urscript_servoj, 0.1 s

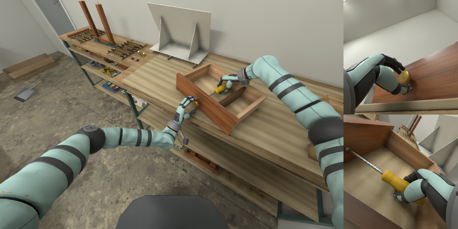R joints 64 54 -37 68 110 -76 8, 643 -256 38, -13 18 -97, 83 56 -1, 0, tips 12 32 104, 17 45 104, 4 41 103. L joints 67 22 -91 79 73 85 -35, 534 -105 60, 58 -82 0, -34 -24 -91, 39, tips 12 -14 104, 20 -65 106, 5 -65 105. Torso joints 192. Base. Head 0 42. Camera 175 -2 463, 60 0 -80, 0 -100 0
servoj([1.1099, 0.9352, -0.6443, 1.1918, 1.9198, -1.3243, 0.1338]) # right
rq_move(255) # right
set_thumb([0.012, 0.032, 0.104]) # right
set_index([0.017, 0.045, 0.104]) # right
set_middle([0.004, 0.041, 0.103]) # right
servoj([1.1724, 0.3783, -1.5868, 1.3874, 1.2655, 1.4867, -0.6147]) # left
rq_move(132) # left
set_thumb([0.012, -0.014, 0.104]) # left
set_index([0.020, -0.065, 0.106]) # left
set_middle([0.005, -0.065, 0.105]) # left
set_torso([0.192])
set_base([0.000, 0.000, 0.0000])
set_head([-0.0014, 0.7325])

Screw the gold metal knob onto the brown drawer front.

servoj([1.1093, 0.9365, -0.6449, 1.1966, 1.9178, -1.3231, 0.1357]) # right
set_thumb([0.016, 0.047, 0.099]) # right
set_index([0.017, 0.033, 0.100]) # right
servoj([1.1245, 0.3574, -1.5076, 1.5204, 1.5492, 1.5090, -0.5229]) # left
rq_move(131) # left
set_thumb([0.012, -0.013, 0.104]) # left
set_base([0.000, 0.000, 0.0005])
